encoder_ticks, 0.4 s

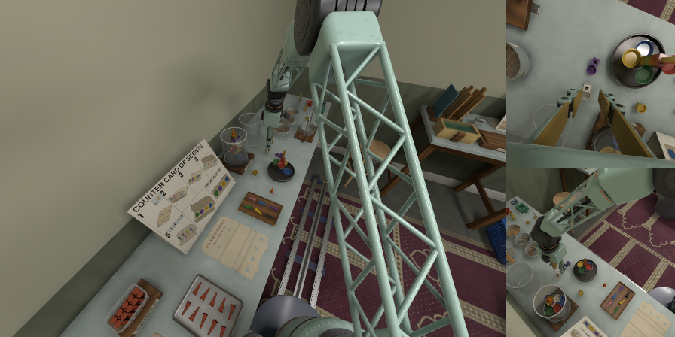R joints -32 54 80 1 45 110, 811 499 95, 0 2 -100, -98 -20 -1, 43. Torso joints 154. Base. Camera 50 244 781, 59 28 -76, 43 -90 0
1681,2663,2957,2062,2564,3297,43,154,0,0,2048

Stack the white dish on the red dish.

1683,2686,2927,2052,2578,3329,43,154,0,0,2048
